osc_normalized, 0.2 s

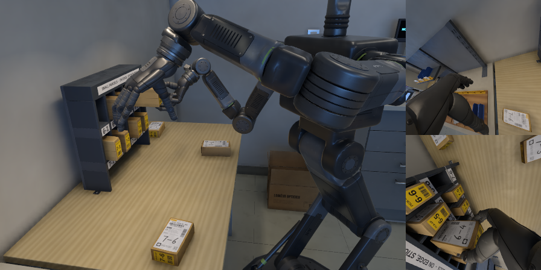R 452 -440 1107, 100 6 0, 0 -1 -100, 71, tips 15 4 125, 24 90 125, 6 90 125, -10 43 56, -22 42 51. L 567 94 1202, 0 0 -100, -100 0 0, 96, tips 15 12 123, 21 -106 124, 4 -106 125, -13 -107 122, -28 -104 102. Base. Camera 641 686 1412, -30 -87 -40, -94 33 -3

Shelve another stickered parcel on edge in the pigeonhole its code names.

[0.137, -0.081, -0.005, 0.000, 0.000, 0.000, -0.18, 0.000, 0.000, 0.000, 0.000, 0.000, 0.000, 0.000, 0.000, 0.000, 0.000, 0.000, 0.000, 0.000, 0.000, 0.000, 0.000, 0.000, 0.000, 0.000, 0.000, 0.000, -1.00, 0.000, 0.000, 0.000, 0.000, 0.000, 0.000, 0.000, 0.000, 0.000, 0.000, 0.000, 0.000, 0.000, 0.000, 0.000, 0.000, 0.000, 0.000]
